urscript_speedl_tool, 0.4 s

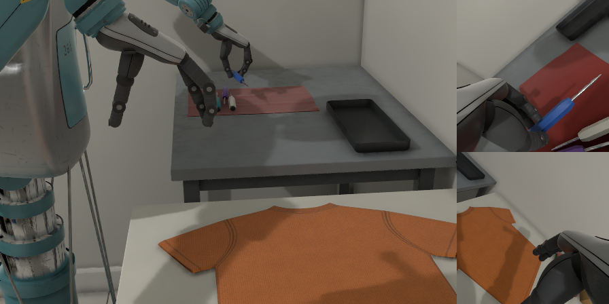R -94 256 743, 0 100 0, 100 0 7, 96, tips 15 -12 123, 21 106 124, 4 106 125. L 9 440 1624, -1 100 0, -96 -1 -27, 14, tips 15 -31 125, 21 -59 126, 4 -60 125. Base. Camera 1330, -1 38 92, 100 3 0

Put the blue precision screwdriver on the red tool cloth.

speedl(in_tool([0.000, 0.000, 0.000, 0.00, 0.00, 0.00]), a=5) # right
rq_move(0) # right
set_thumb([0.000, 0.000, 0.000]) # right
set_index([0.000, 0.000, 0.000]) # right
set_middle([0.000, 0.000, 0.000]) # right
speedl(in_tool([-0.057, -0.017, 0.099, 0.01, 0.01, 0.46]), a=5) # left
rq_move(254) # left
set_thumb([0.000, 0.000, 0.000]) # left
set_index([0.000, 0.000, 0.000]) # left
set_middle([0.000, 0.000, 0.000]) # left
set_base([0.000, 0.000, 0.000])
